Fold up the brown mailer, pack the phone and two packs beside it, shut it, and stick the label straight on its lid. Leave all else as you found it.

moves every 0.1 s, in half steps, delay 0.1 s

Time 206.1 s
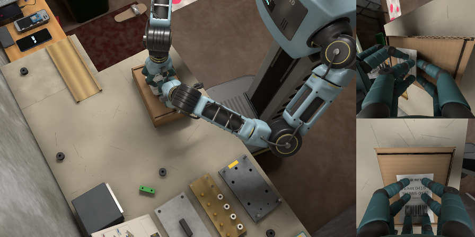C568 R497759395500600499592501540022t518481631i519519631m481519631r481481631e509677466 L504754380477582553533558425003t518509632i519490631m481491631r481509631e588729332

Lt500519499i500488500r500519499
Lt500516498r500516499
Rt500499500 Lt500509498r500510499
Lr500506499
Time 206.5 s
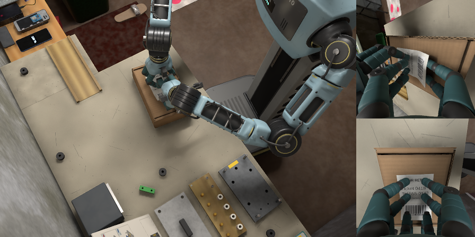C568 R497759395500600499592501540021t519482631i519519631m481519631r481482631e509677466 L504755381477582553533558425034t518528631i519478631m481477631r481527631e588729332

Lt500499500i500504499m500505499r500498499
Rr500498501 Lt500496501r500495500
Li500502499m500503499
Lt500497501i500497501m500497500r500498501
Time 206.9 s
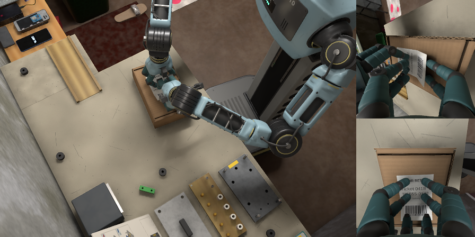C568 R497759395500600499592501540021t519481631i519519631m481519631r481482631e509677466 L504754380477582553533558425031t518528630i519480630m481480631r481526630e588729332

Lt500500501i500498500m500497500
Ri500501500 Lt500499500i500501500m500501500r500498500
Rt500498501 Lt500497500i500498500m500498500r500498500
Rr500497501 Li500501500m500502500r500497500
